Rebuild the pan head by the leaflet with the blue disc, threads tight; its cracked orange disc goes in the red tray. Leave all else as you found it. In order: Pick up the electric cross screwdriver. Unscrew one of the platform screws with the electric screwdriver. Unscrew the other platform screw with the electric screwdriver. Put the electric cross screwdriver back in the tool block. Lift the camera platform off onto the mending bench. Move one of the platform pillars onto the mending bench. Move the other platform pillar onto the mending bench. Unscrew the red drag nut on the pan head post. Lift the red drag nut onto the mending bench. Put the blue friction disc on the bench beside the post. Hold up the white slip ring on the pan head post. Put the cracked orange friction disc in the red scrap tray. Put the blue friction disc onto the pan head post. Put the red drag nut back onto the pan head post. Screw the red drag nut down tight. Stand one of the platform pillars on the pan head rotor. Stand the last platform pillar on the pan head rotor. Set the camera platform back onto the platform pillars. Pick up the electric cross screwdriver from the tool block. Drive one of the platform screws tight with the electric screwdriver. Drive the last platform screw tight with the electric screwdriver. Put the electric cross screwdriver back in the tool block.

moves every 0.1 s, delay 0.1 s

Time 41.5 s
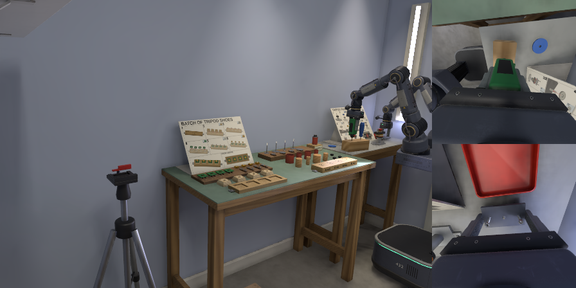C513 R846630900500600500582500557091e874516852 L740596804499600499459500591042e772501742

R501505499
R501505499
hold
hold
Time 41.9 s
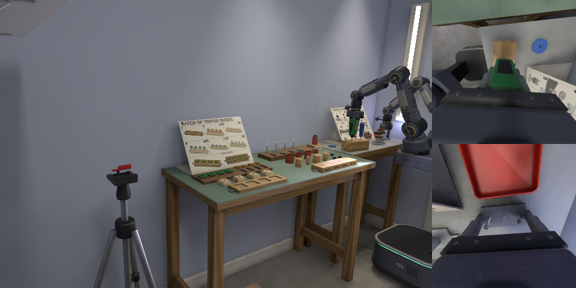C513 R846632900500600500582500557091e873517853 L740596804499600499459500591042e772501742

hold
L501498499500500500500
hold
hold
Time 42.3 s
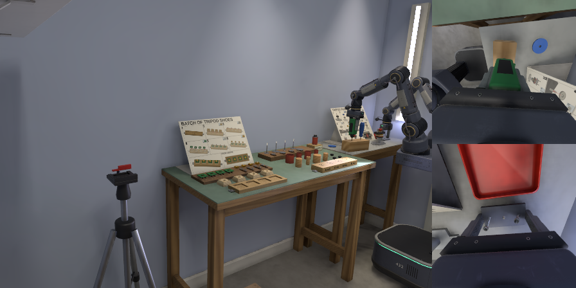C513 R846632900500600500582500557091e873517853 L740596804499600499459500591042e772501742

hold
R501500499500500500519 L501498499500500500524
L501499499
hold
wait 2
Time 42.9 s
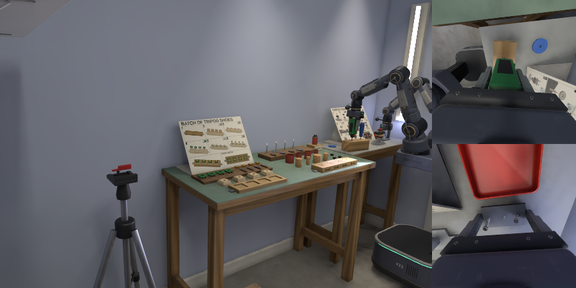C513 R846632900500600500582500557110e873517853 L740596804499600499459500591066e772501742

L500500500
hold
R500493500 L501495499
R500483500 L502486499
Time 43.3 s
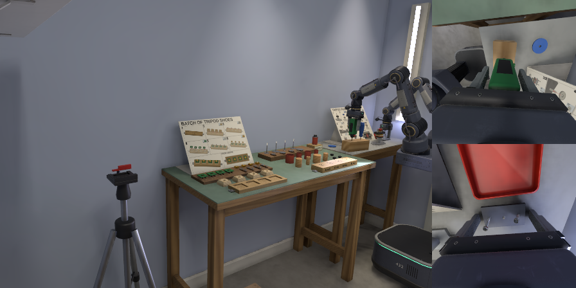C513 R846632900500600500582500557110e873517852 L740596804499600499459501591066e772501742

R500472499 L501475499501500500500
R500466498 L501466499
R497465495500495500500 L500462499
R495471490500486500500 L500462499
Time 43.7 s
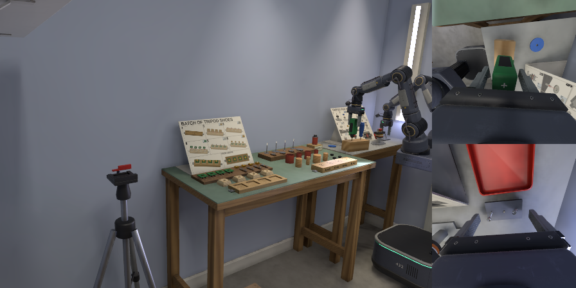C513 R846621900500600500582500557110e877511847 L740585804499600500459500591066e775500738

R490475485500477500500 L500467499
R487479481500472500500 L501477499
R485479478500469500500 L501487499
R485479476500468500500 L501495499
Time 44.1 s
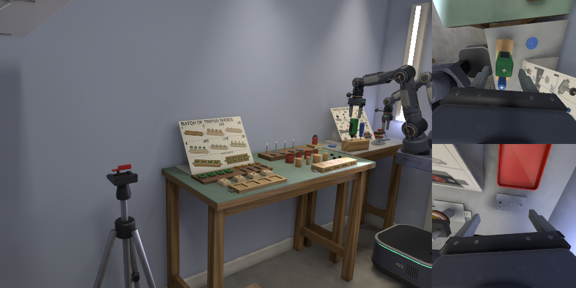C513 R842612895500600500563500578110e880508843 L740574804499600500459500591066e776500736

R483480475500468500500
R482483473500468500500 L500499500
R481486473500468500500
R482488474500468500500
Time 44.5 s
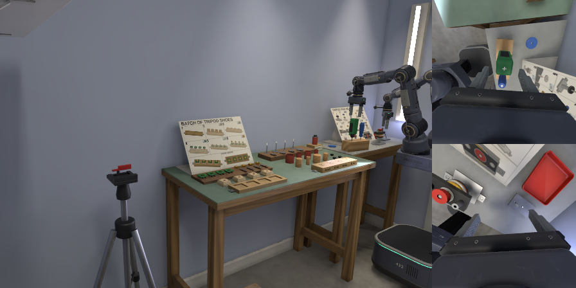C513 R835604884500600500522500598110e884505838 L740572804499600500459500591066e776500736

R483491475499468500500
R484493475500468500500
R484495475500469500500
R485495476500472500500
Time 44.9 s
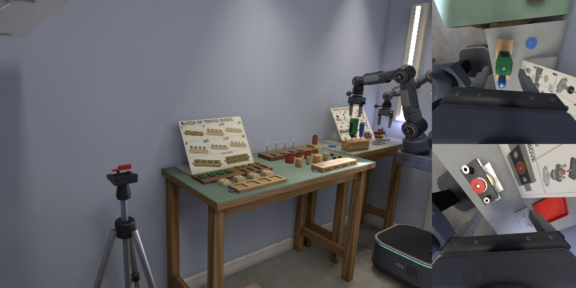C513 R827600873500600500470500595110e885503836 L739572804499600499459500591066e776500736

R487496481500478500500
R491498487500485500500
R496499493500492500500
hold
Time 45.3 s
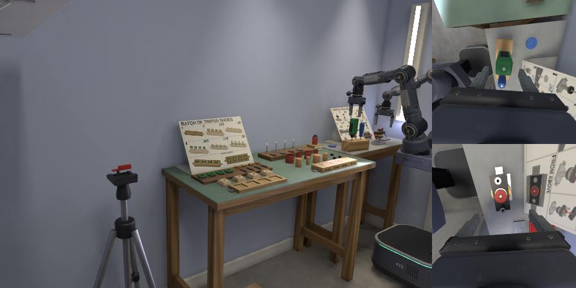C513 R822599866500600500444500583110e884503835 L739572804499600500459500591066e776500736

hold
R501500499
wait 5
R500504499500500500460
R500509499500500500460
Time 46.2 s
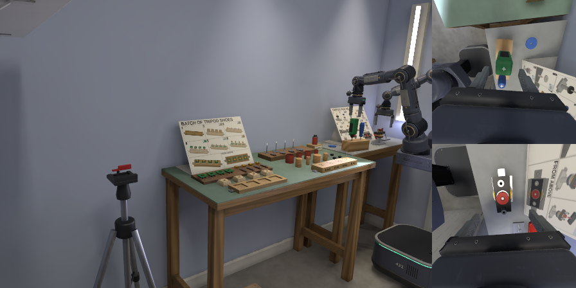C513 R821599866500600500443500582110e884503835 L739572804499600500459500591066e776500736

R500512499500500500460
R501511499500500500460
R501510499500500500460
R501509499500500500460
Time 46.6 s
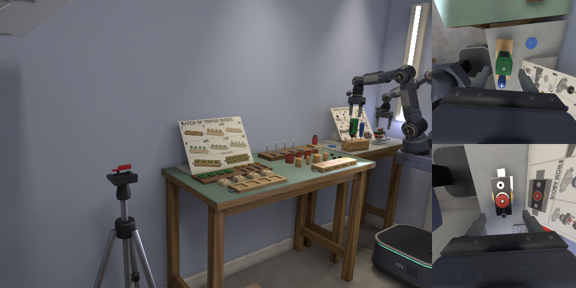C513 R821603865500600500443500582074e882504837 L739572804499600500459500591066e776500736

R500505500500500500470
hold
hold
hold
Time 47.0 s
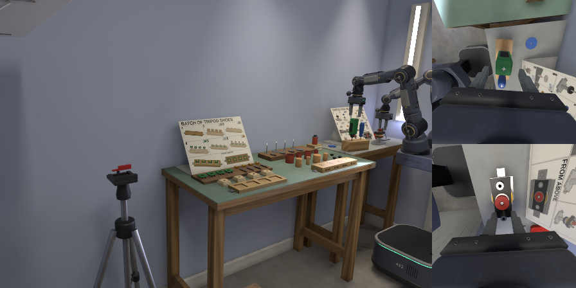C513 R821606866500600500443500582030e881505838 L739572804499600500459500591066e776500736

hold
R501500499
hold
hold
hold
R501499499500500500470
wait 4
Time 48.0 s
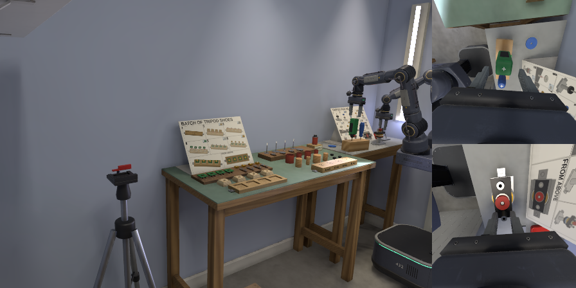C513 R821606865500600500443500582013e881505838 L739572804499600500459500591066e776500736

hold
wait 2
R504495500
R509488500
R522491501
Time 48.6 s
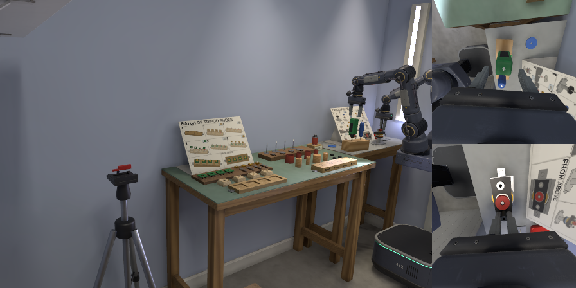C513 R822605865500600500443500582012e883504837 L739572804499600500459500591066e776500736

R536503502
R547519504
R548532504500501500500
R545539503
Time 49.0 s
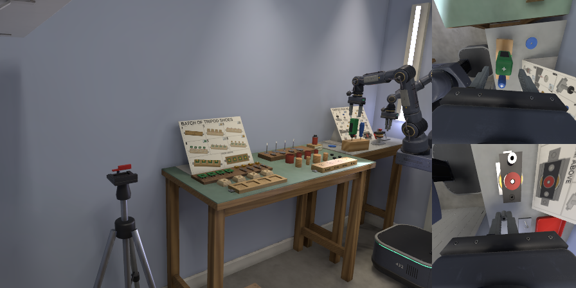C513 R837608867500600500443500582012e892503835 L740572804499600500459500591066e776500736

R539538502500501500500
R531535501
R518529500
R507521500
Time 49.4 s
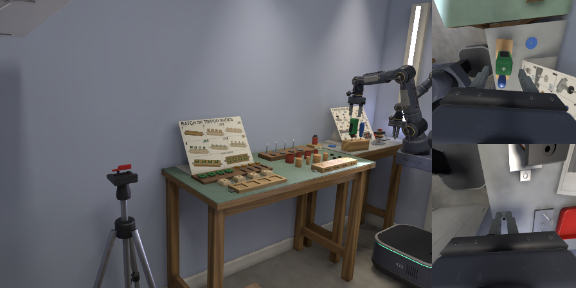C513 R851624868500600500444500583012e892505840 L740572804499600500459500591066e776500736

R502514500
R501508499
hold
hold
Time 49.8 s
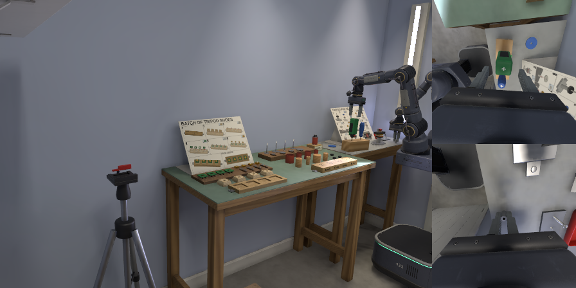C513 R852629868500600500444500583012e890507842 L740572804499600500459500591066e776500736

R501500499500500500518
hold
hold
hold
hold
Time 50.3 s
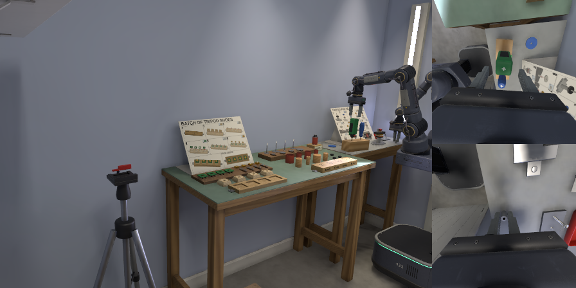C513 R852629868500600500444500583023e890507842 L740572804499600500459500591066e776500736

hold
R500498499
R500490499
R498479499
R489470497
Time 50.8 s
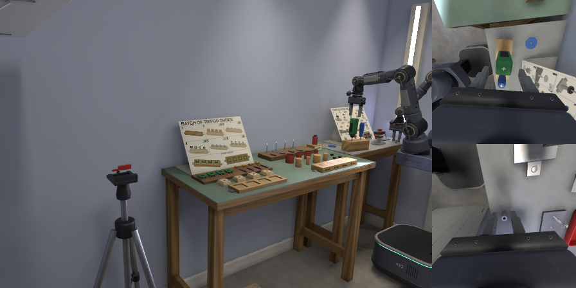C513 R852628868500600500444500583030e890506841 L739572804499600499459500591066e776500736

R479464494
R469459492
R465457490500499500500
R461460488
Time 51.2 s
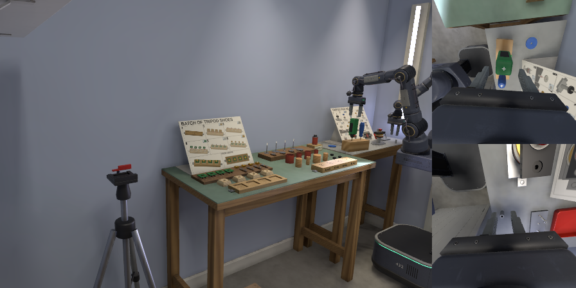C513 R842612866500600500444500583030e893502833 L740572804499600499459500591066e776500736

R458464488
R452475487
R448486486e466504505
R451498486499499500500e462506506
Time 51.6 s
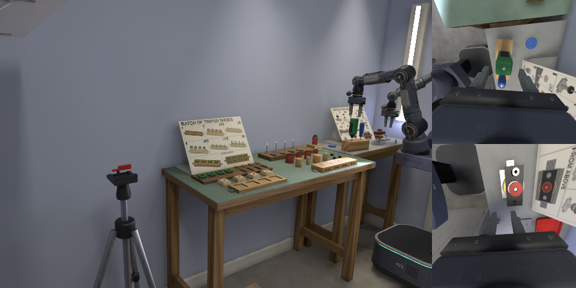C513 R827599861500600500444500583030e889502833 L740572804499600500459500591066e776500736

R458505488
R473512492
R487517495
R497516498 L502499499
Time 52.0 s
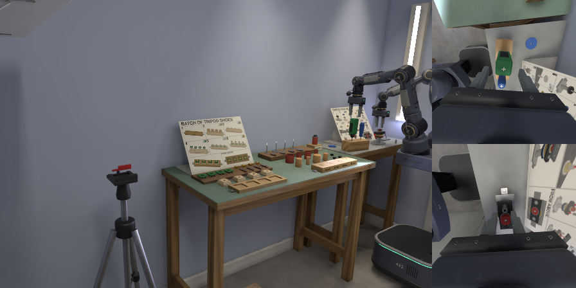C513 R809602856501600499443501582030e873505836 L739572804499600500459500591066e776500736

R501512500
R501505500
R501502500
hold
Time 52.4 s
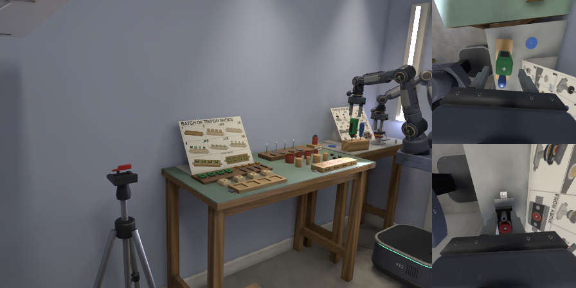C513 R808606856500600499443501582030e872506837 L740572804499600500459500591066e776500736

hold
R501499499501500501470
hold
R501499499500500500500
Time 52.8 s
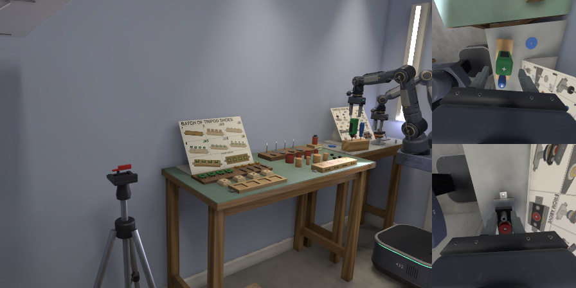C513 R808606856499600500443499582030e872506836 L740572804499600500459500591066e776500736

hold
R501500500
hold
hold
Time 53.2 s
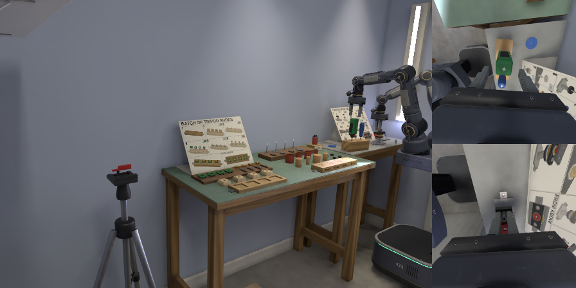C513 R808606856500600500443500582012e872506837 L740572804499600500459500591066e776500736

hold
R501493500
R501482500
R506473502
R516470508
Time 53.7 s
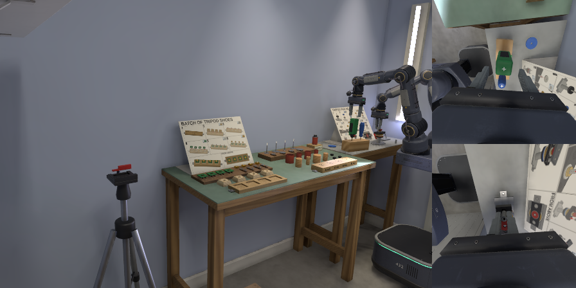C513 R809600857500600500443500582012e875504835 L739572804499600500459500591066e776500736

R529478516
R543492525
R548511527
R548528527500501500500
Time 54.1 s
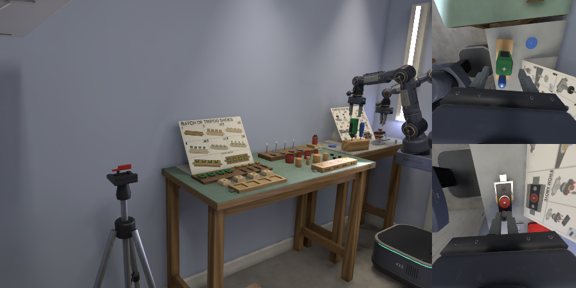C513 R824596866500600500443500582012e886502834 L740572804499600500459500591066e776500736

R545539526
R542544524
R539543522
R537541520501501500500
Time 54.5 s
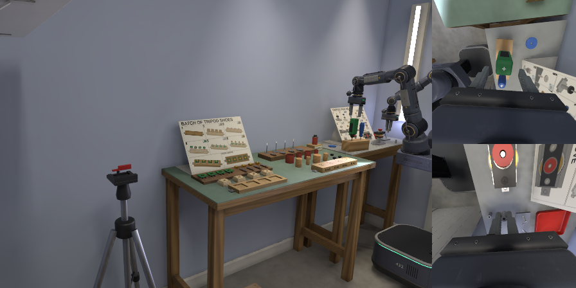C513 R841614876500600499444500583012e890505840 L740572804499600500459500591066e776500736

R528536516
R518531509
R508523504
R503515501
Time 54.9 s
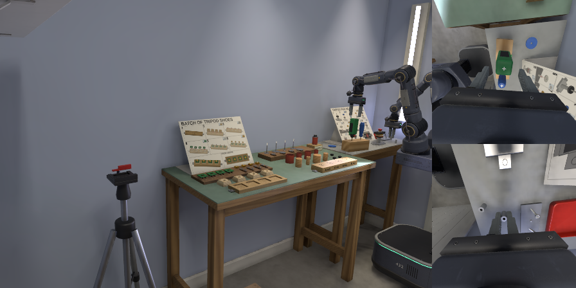C513 R849627881500600500444500583012e888510846 L740572804499600500459500591066e776500736

R501508499
R500503499
hold
hold
R500500499500500500532
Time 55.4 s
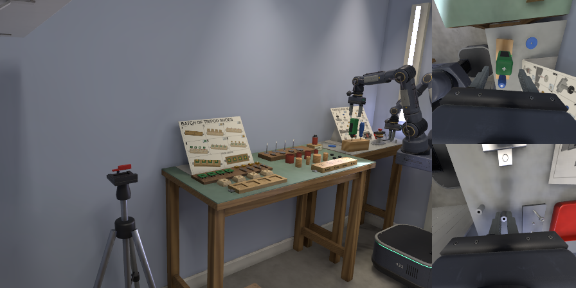C513 R849629881500600500444500583012e887510848 L740572804499600500459500591066e776500736

hold
hold
hold
hold
hold
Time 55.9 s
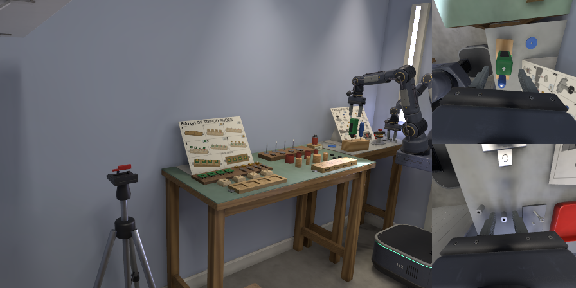C513 R849629881500600500444500583043e887511848 L740572804499600499459500591066e776500736

R500497499
R500488499
R498478499500503500500
R495475497500518500500
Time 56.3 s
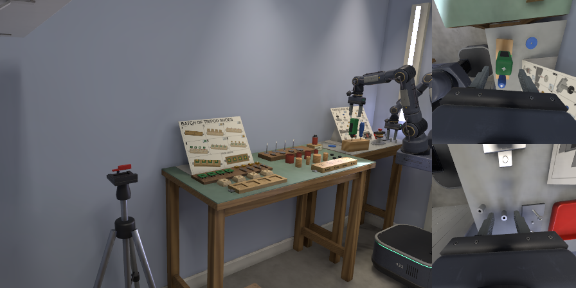C513 R849625881500600500445500584044e889509845 L740572804499600499459500591066e776500736

R492478494500536500500
R490480493500547500500
R488479492500551500500
R487478492500554500500
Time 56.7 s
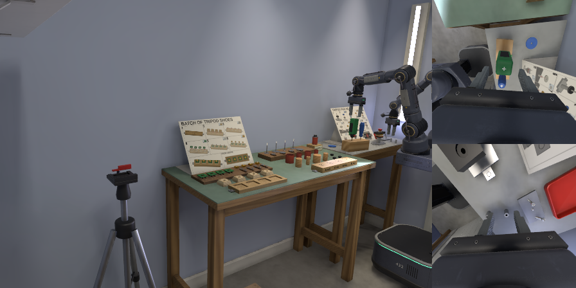C513 R845616878500600500503500600044e887505838 L740572804499600499459500591066e776500736

R487479492500553500500
R487479491500554500500
R487480491500554500500
R487482492500554500500
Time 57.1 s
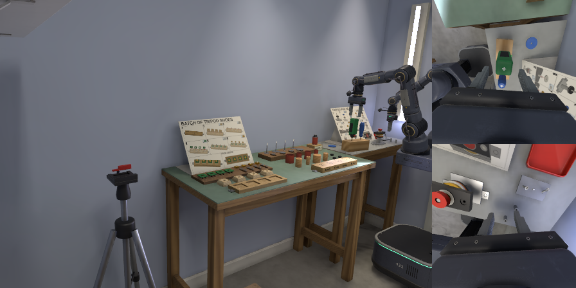C513 R839608875500600500572500570044e885502832 L740572804499600499459500591066e776500736

R487484492500553500500e488495485
R487486491500553500500
R487487491500553500500
R485488490500554500500
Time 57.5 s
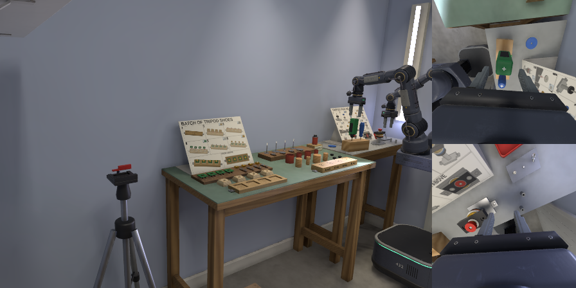C513 R833602872500600500600500502044e880500826 L740572804499600499459500591066e776500736

R482489489500554500500
R480492487500553500500
R480496487500553500500
R479499487500553500500
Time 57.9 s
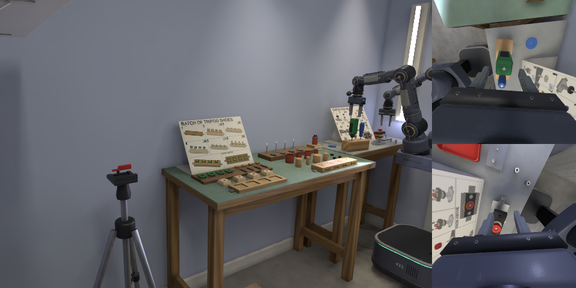C513 R825598867501600500573499432044e873499820 L740572804499600500459500591066e776500736

R479502487500553500500
R481504487501551500500
R483505489501546501500
R488510492500533501500
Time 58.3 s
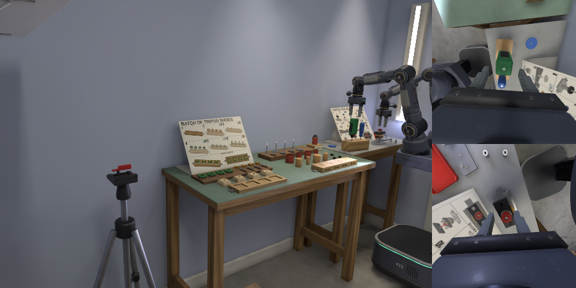C513 R817600862501600500510500400044e863500813 L739572804499600500459500591066e776500736

R493514495500518500500
R497515498500507500500
R500512498
R502507499
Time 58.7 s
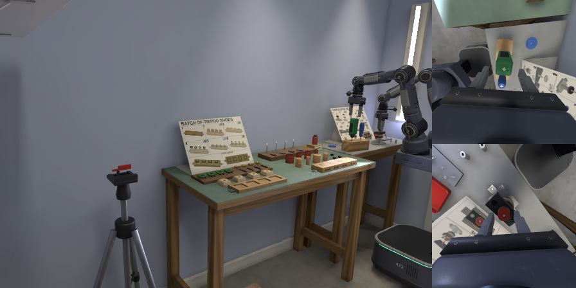C513 R815606861500600500493500400044e857502813 L739572804499600500459500591066e776500736

hold
hold
hold
R501499500500500500472
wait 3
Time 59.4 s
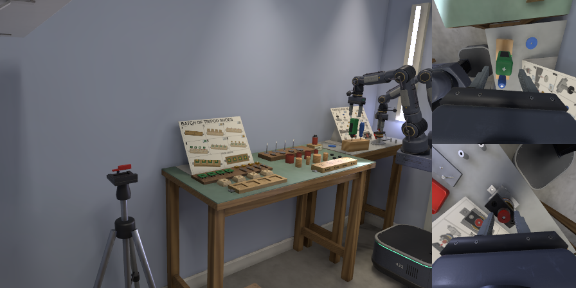C513 R815606861500600500494500400044e857502813 L739572804499600500459500591066e776500736

hold
hold
hold
hold
R501500499500487500500
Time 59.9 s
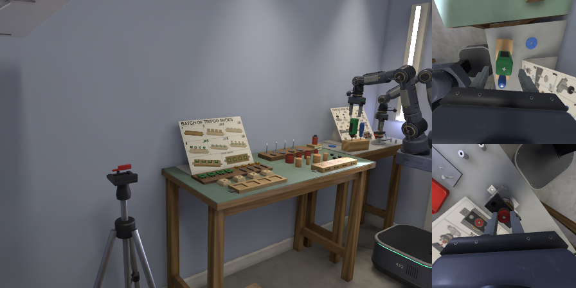C513 R815606861500600500494500400026e857502813 L739572804499600500459500591066e776500736

R501500499500465500500
R501499499500447501500
R501499499500442501500
R501499499500440500500
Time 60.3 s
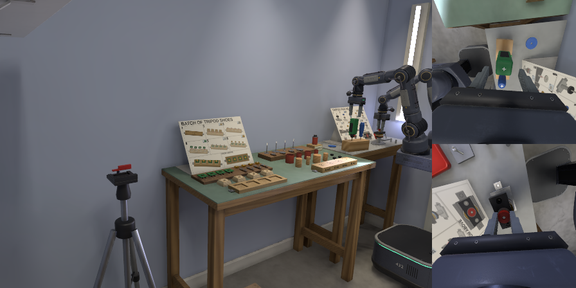C513 R815606861500600500554500416025e862502818 L739572804499600500459500591066e776500736

R501499499500441500500
R501499499499441500500
R501499499500440500500
R501499499500441500500
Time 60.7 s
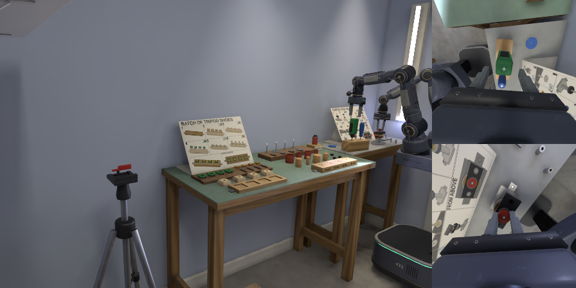C513 R815606861500600500597500475025e866502823 L740572804499600500459500591066e776500736

R501499499500442500500
R501499499500442500500
R501499499500441499500
R501499499500441500500
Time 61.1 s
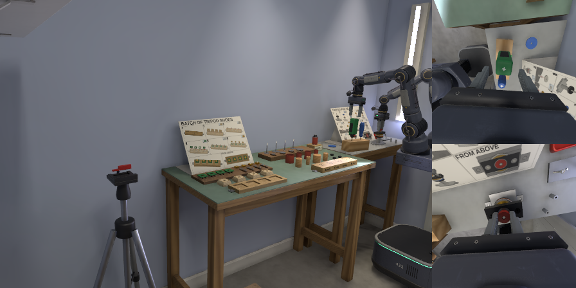C513 R815606861500600500583500555025e871503829 L740572804499600500459500591066e776500736

R501499499500441500500
R501499499500442499500
R501499499500441500500
R501499499500441500500
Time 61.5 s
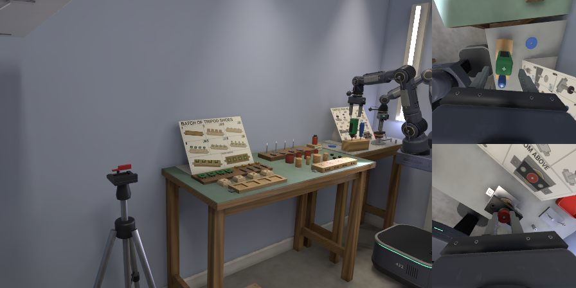C513 R815606861500600500504500600025e876505836 L740572804499600500459500591066e776500736

R501499500500441500500
R501499500500440500500
R501499500500441500500
R501499500500441500500e504504509
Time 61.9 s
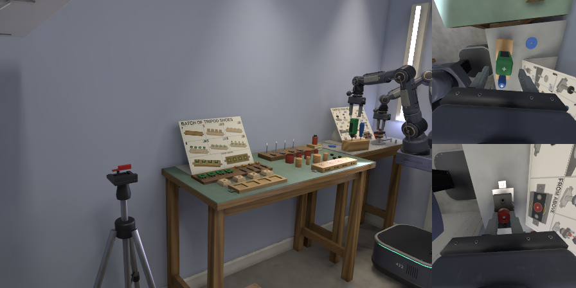C513 R815606861500600500427500569025e879507841 L740572804499600500459500591066e776500736

R501499500500441500500
R501499500500442500500
R501499500500441500500
R501499500500440500500
